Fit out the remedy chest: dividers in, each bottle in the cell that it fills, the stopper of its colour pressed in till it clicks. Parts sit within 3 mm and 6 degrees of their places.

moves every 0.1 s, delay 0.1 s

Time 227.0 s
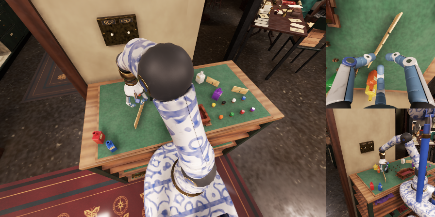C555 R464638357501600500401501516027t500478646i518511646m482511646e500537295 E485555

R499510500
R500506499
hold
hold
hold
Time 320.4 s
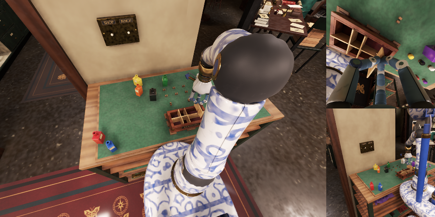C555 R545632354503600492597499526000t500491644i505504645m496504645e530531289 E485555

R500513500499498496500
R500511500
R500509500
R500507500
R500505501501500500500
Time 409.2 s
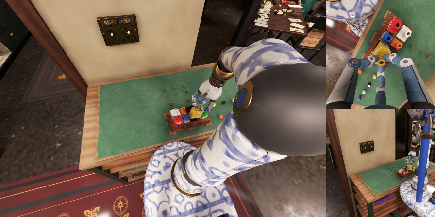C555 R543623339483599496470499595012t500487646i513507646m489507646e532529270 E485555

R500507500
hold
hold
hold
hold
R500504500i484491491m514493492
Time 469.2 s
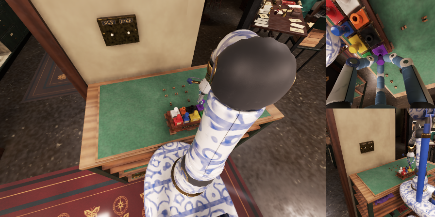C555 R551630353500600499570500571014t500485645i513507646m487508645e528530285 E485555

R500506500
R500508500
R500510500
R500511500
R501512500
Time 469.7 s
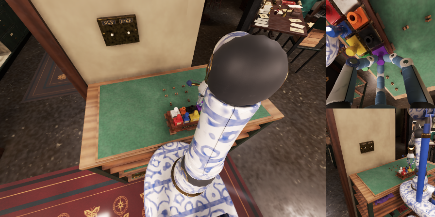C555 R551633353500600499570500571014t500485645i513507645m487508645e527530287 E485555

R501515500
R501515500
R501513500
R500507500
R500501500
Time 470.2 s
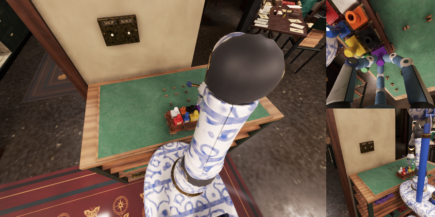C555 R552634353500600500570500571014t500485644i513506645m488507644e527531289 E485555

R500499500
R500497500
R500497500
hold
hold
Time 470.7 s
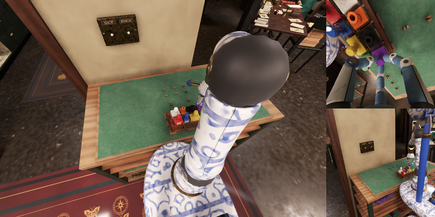C555 R551633353500600499570500571014t500485645i513507645m487507645e527530287 E485555

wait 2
R500502500t500514493i482490489m518490489
R500504500t500501500i499500500m501500500
Rt500499500i501500500m499500500
R501500500t500499500i501500500m499501500
R501490500t500499499i501500499m499500499
R505480499
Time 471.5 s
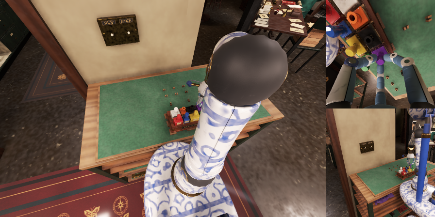C555 R551633353500600499570500571019t500482646i516508646m485508646e527530287 E485555

R522481495
R541490490t500499501i502502501m498502501
R553500488t500498501i502503501m497502501
R554510487t500497501i503503501m497502501
R544520489t500498501i502502501m497502501e499506526
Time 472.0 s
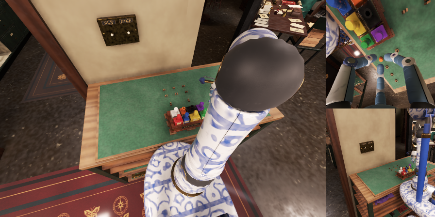C555 R567626349499600500570501571022t500481645i517509646m484509645e530530285 E485555

R530529493t500498501
R517534496501500499500
R510536498
R505532499
R502526500
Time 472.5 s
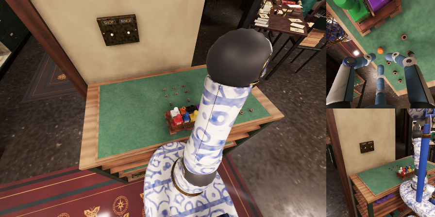C555 R582641345499600500570501571027t500478646i519511647m481511646e531534301 E485555

R500515500
hold
hold
R500501500
hold
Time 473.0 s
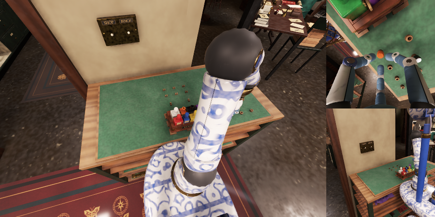C555 R582648345500600500570500571027t500478647i519511647m481511646e531536305 E485555

hold
R500508500t500498500i502501500m498501500
R500515500
R500518500t500498500
R500516500
R500509500
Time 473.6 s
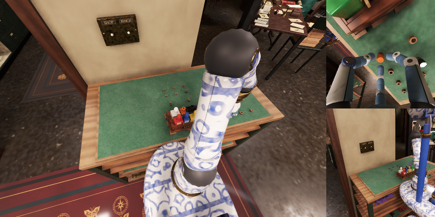C555 R583653345500600500570500571031t500476647i521512647m480512646e532538309 E485555

hold
R500501499
hold
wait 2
Rt500505500i496498500m504498500
hold
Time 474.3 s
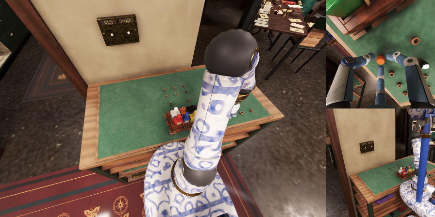C555 R582655345500600500570500571032t500476647i521512647m479512646e533539310 E485555

Rt500505500i495498500m504498500
Rt500505500i495497500m504498500
Rt500505500i495497500m504498500
Rt500505500i495497500m504498500
Rt500500499i500500499m502499500
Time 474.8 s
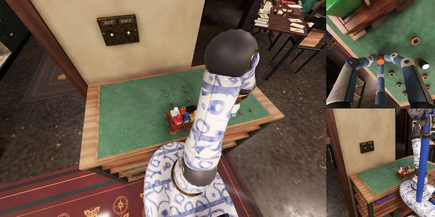C555 R582655345500600500570500571019t500483647i515509647m484509647e533539310 E485555

Rt500506497i492495495m507496496
Rt500511494i485491491m514492492
Rt500514493i483490490m516491490
R500496500t500511495i486492493m512493493
R500486500
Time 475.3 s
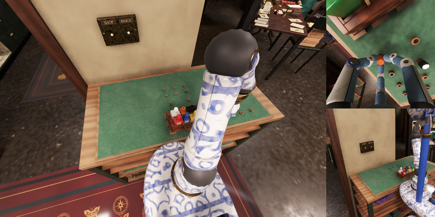C555 R582655345500600500570500571015t500485646i514508646m486508646e533539310 E485555

R499476500
R497471500
R494469500i486491492m513492493
R491468500t500512494i484490490m515491491
R487470500t500514493i482489489m517490490
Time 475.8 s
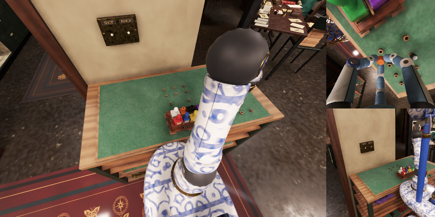C555 R581641345500600501570500571015t500485646i514508646m486508646e531534300 E485555

R482473501i481489489
R473476501
R461478500i482489489
R451484500
R444492501
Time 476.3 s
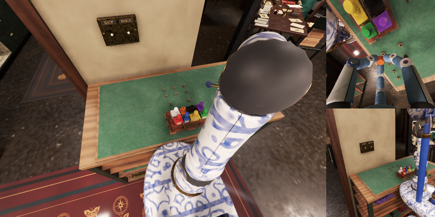C555 R568626345500600501570499571015t500485646i513508646m486508646e531529280 E485555

R441498501
R442502500499500501500
R447504500
R455506501
R467509500
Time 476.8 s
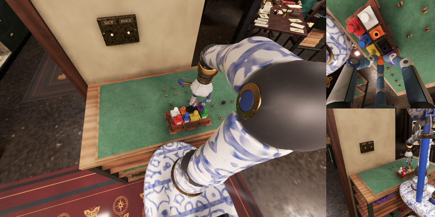C555 R538624346501600500570499571015t500485646i513508646m486508646e533529271 E485555

R479514500
R489513500t500512494i485491491m515492491
R496507500t500510495i488492493m513494493
hold
hold
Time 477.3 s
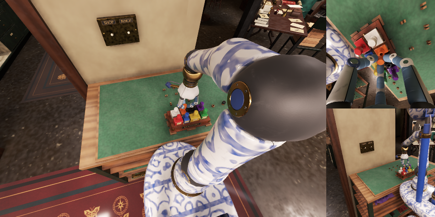C555 R527628346501600500570500571015t500485646i513508646m486508646e531529274 E485555

Ri487492493
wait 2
R499503501t500516492i480488488m519490489
R499505502t500520489i475486483m524487484
R499505502i475485483
R500504501m524486483
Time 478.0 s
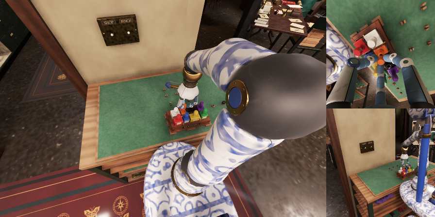C555 R527629346500600500570500571015t500485646i513508646m486508646e531529274 E485555

R500506500
R500508500
R500510500
R500511500
R500512500
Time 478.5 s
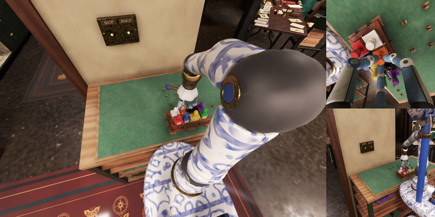C555 R527632346500600500570500571014t500486646i513508646m486508646e530529276 E485555

R501515500t500520488i474485481m525486482
R501515500t500523486i471483477m528484479
R501513500t500526484i468482475m530482477
R500507500t500527483i467481474m531482476
R500501500
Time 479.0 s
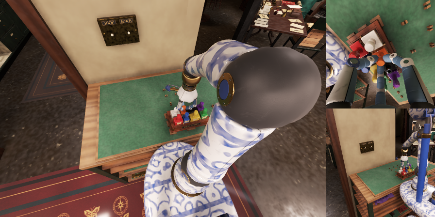C555 R527634347500600501570500571014t500486645i513507645m487507644e529529278 E485555

R500498500
R500496500
Rt500522488i472484480m526485482
Rt500519490i475486483m523487485
hold
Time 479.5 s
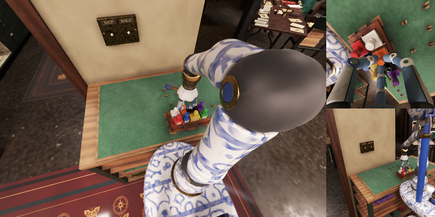C555 R527632346500600500570500571014t500486645i513507645m487508645e530529276 E485555

hold
hold
R500502500t500510495i487493493m513493494
R500504500t500500499i499500500m501500500
Rt500499500i501500500m499500500
R501500500t500499500i501501500m499501500
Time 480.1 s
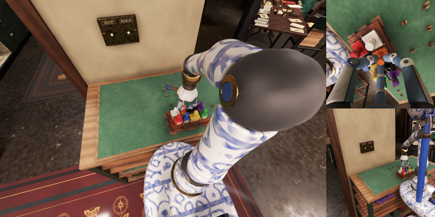C555 R527633346500600500570500571016t500484646i514508646m486508645e529529277 E485555

R501490500t500499499i501501499m499501499
R504480501t500498499i502501499m498501499
R519482507
R536490513t500497501i502502501m499501501
R548495519t500497501i502502501m499501501
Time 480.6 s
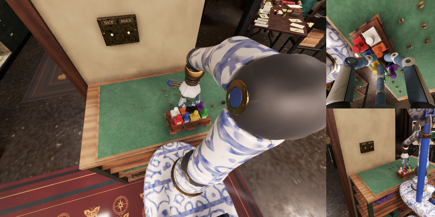C555 R530626348500600500570500571022t500481645i517509645m483509645e531529275 E485555

R554497521m499501501
R557499521m499501501
R559501522e491508541
R560504523
R559507523m499500500
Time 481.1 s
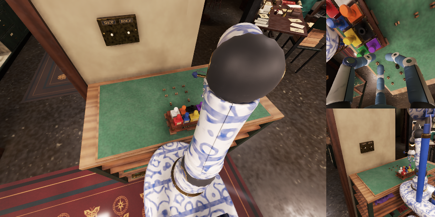C555 R560624358499600499571501571026t500479646i518511646m482511646e527531291 E485555

R555513520
R548518517
R537522514
R528525511
R520530508
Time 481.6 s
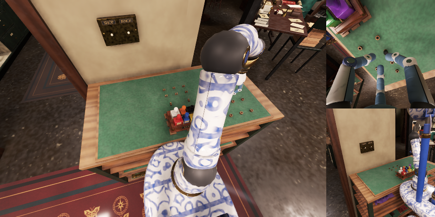C555 R587631368499600499570501571027t500478646i518511646m481511646e533542316 E485555

R513533505
R507531503
R502525501
R501514500
hold
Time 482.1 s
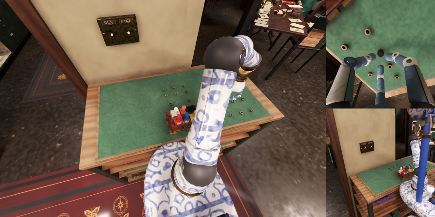C555 R594646371499600499570501571027t500478646i518511646m481511646e538549325 E485555

hold
R499501500
hold
hold
R500509500t500498500i502501500m498501500
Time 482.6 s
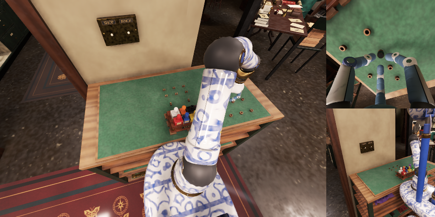C555 R594648371500600500570500571027t500478646i518511646m481511646e538549325 E485555

R500517500
R501519501t500498500i502501500
R500516500
R500510499
hold
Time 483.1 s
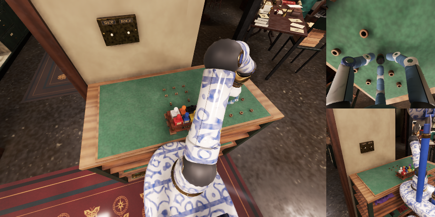C555 R594655371500600500570501571031t500476646i520512646m479512646e539552327 E485555

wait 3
Rt500504500i496498500m504498500
hold
Rt500504500i496498500m504498500
Rt500504500i496498500m504498500
Rt500504500i496498500m504498500
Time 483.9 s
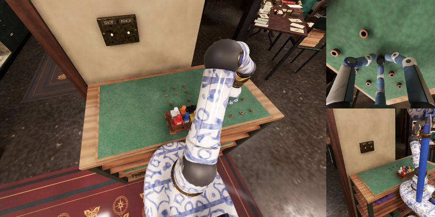C555 R594655371500600500570500571024t500480646i517510646m482510646e539552328 E485555

Rt500504500i496497500m504498500
Rt500505500i496497500m504498500
Rt500503499i496497498m505498498
Rt500508495i488493493m512493493
Rt500513492i482489488m518489488
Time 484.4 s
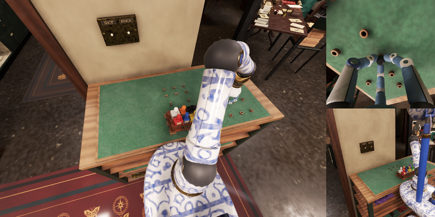C555 R594655371500600500570500571017t500484647i514508647m486508647e539552328 E485555

R500495500t500514492i481490488
R500485500i482490489
R499476499
R498470499
R494467498
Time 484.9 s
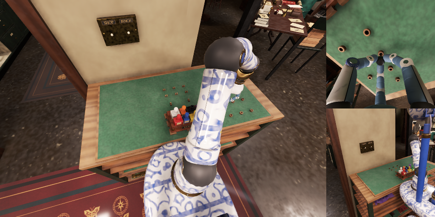C555 R594647371500600500570500571015t500484646i513508646m486507646e538549325 E485555

R490468497e488487484
R487470495
R482473493
R473476489
R462479485
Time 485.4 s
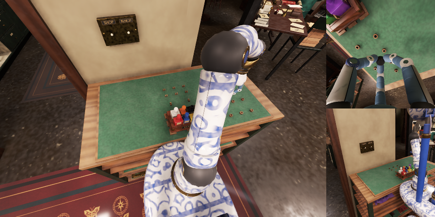C555 R586630368500600500571500571015t500484646i513508646m486507646e532542315 E485555

R452484482
R447491479499500499500
R443497478
R442500478
R445502479
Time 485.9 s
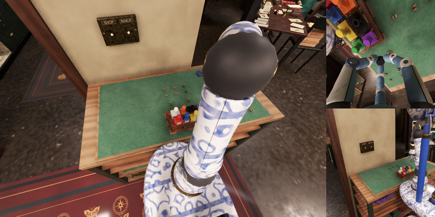C555 R558623357502600500570499571015t500484646i513508646m486507646e527531291 E485555

R451505481
R463510486
R478515492
R490514496
hold
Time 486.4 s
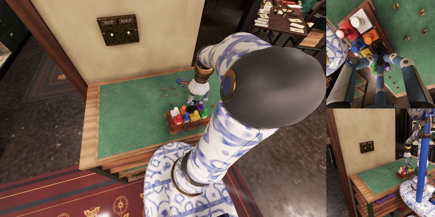C555 R539628350502600500570499571015t500484646i513508646m486507646e530529278 E485555

hold
hold
hold
hold
R500506500501500500500t500520489i474485481m526486482
R500509500502500500500t500526484i468481473m532483474
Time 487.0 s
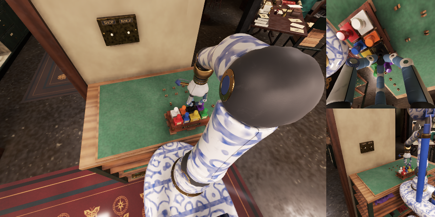C555 R538629350501600500570499571015t500484646i513508646m486507646e530529278 E485555

R500510500502500500500m532482474
R501510500i468481473
R501510500
R500511500
R500512500
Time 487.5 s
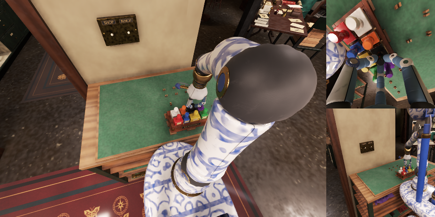C555 R538634350501600502570498571014t500485645i513508646m487507645e529529279 E485555

R501516500
R501515500
R500513500
R500508500
R500502500
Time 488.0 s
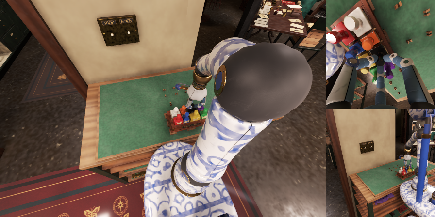C555 R538634350501600503570497571013t500485645i513508645m488507644e529529281 E485555

R500499500
R500497500
hold
hold
hold
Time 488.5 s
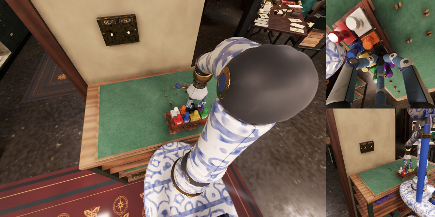C555 R538633350501600502570498571014t500484645i513507645m487507645e529529279 E485555

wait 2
R500502500t500514493i482490489m518490489
R500503500t500501500i499500500m501500500
R500503500t500499500i501500500m499500500
R500500500t500499500i501501500m499501500
R500490500t500498499i501501499m499501499
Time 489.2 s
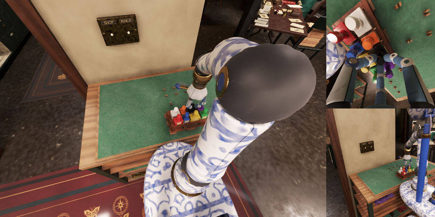C555 R538634350501600502570498571018t500482646i515508646m485508646e529529280 E485555

R501477501t500498499i501501499m499501499
R506467503t500491500i508504500m492505500
R512462507499500501500t500485501i513508501m486508501
R523465515t500486501i514508501m486509501
R532471520498500501500m490506501
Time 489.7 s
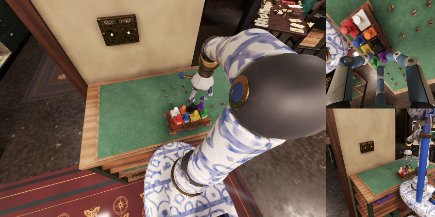C555 R542617352500600502570498571040t500471646i524513646m477513646e532529274 E485555

R530480519t500496500
R522488514
R512494507
hold
hold
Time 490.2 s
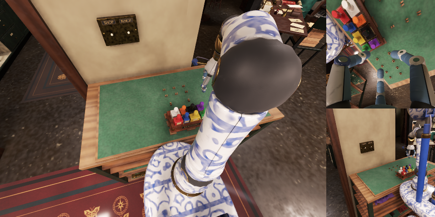C555 R554609359500600500571500571055t500464647i531518646m470517646e528530284 E485555

hold
hold
hold
hold
hold
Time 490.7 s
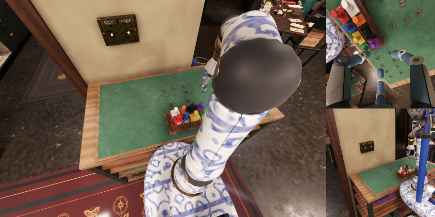C555 R554609359500600500571500571055t500464647i531518646m470517646e528530284 E485555

hold
hold
hold
hold
hold
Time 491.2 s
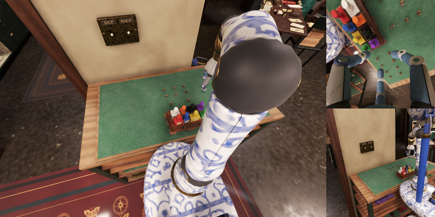C555 R554609359500600500571500571055t500464647i531518646m470517646e528530284 E485555

done
